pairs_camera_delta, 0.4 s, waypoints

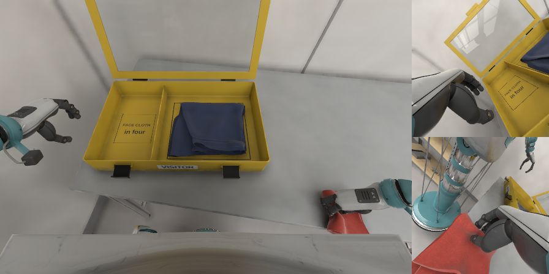R 374 210 536, 5 54 84, -99 -9 12, 5, tips 21 39 123, 28 58 125, 5 59 124. L -359 -27 490, 2 29 96, -7 96 -28, 50, tips 15 -14 124, 21 -79 125, 4 -79 126. Base. Head 0 58. Camera 604, 0 -53 -85

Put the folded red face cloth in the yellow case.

R: position x=+15 y=-37 z=-57 rotation rx=+0.7 ry=+0.0 rz=+4.1 grip=-5 thumb thumb_x=-1 thumb_y=+30 thumb_z=-14 index index_x=-8 index_y=-20 index_z=-8 middle middle_x=+0 middle_y=-11 middle_z=-4 | L: position x=+0 y=+0 z=+0 grip=+1 thumb thumb_x=+0 thumb_y=+0 thumb_z=+0 index index_x=+0 index_y=+0 index_z=+0 middle middle_x=+0 middle_y=+0 middle_z=+0 | base forward=+0 left=+0 turn_left=+0.0
